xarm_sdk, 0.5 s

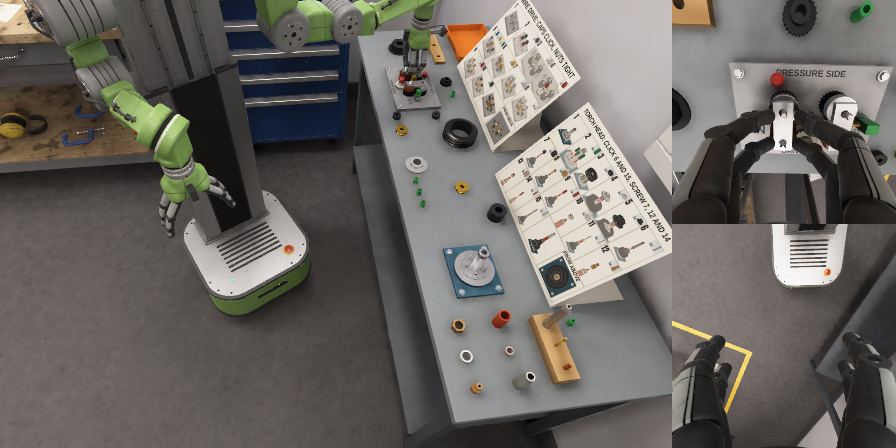R 330 -161 966, 0 0 -100, 0 100 0, 126, tips 18 -74 147, 18 74 147, -18 74 147, -18 -74 147. L 80 695 865, 0 0 -100, 89 -45 0, 20, tips 19 18 147, 18 -18 146, -18 -18 147, -18 18 147. Base. Camera 953 -222 1761, -45 32 -83, 55 83 2
right.set_servo_cartesian([330.1, -160.5, 965.6, 179.9, -0.3, -180.0])
right.set_gripper_position(850)
right.move_thumb(18.4, -73.8, 146.7)
right.move_index(18.4, 73.7, 146.7)
right.move_middle(-18.4, 73.7, 146.7)
right.move_ring(-18.4, -73.7, 146.7)
left.set_servo_cartesian([79.5, 694.6, 864.8, 179.9, -0.1, 63.3])
left.set_gripper_position(135)
left.move_thumb(18.9, 18.2, 146.6)
left.move_index(18.4, -17.8, 146.3)
left.move_middle(-18.4, -18.2, 146.6)
left.move_ring(-18.4, 17.9, 146.6)
base.move(0.0, 0.0, 0.0)

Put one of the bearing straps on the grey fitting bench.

right.set_servo_cartesian([330.1, -160.6, 965.6, 179.9, -0.3, -180.0])
right.move_index(18.4, 73.6, 146.7)
right.move_middle(-18.4, 73.6, 146.7)
left.set_servo_cartesian([79.0, 694.7, 864.1, 179.9, -0.2, 63.3])
left.set_gripper_position(93)
left.move_thumb(18.9, 14.2, 146.1)
left.move_index(18.4, -16.6, 146.3)
left.move_middle(-18.4, -14.1, 146.2)
left.move_ring(-18.4, 12.9, 146.6)
base.move(0.0, -0.1, 0.0)
